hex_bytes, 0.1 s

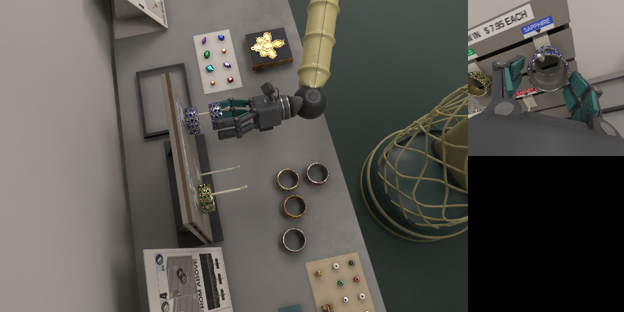R -71 822 390, -98 0 -20, -16 57 80, 81. Base. Camera 1063, -4 94 34, 100 4 0

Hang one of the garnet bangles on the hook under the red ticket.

7E47F772F7D574A7F9465800800800
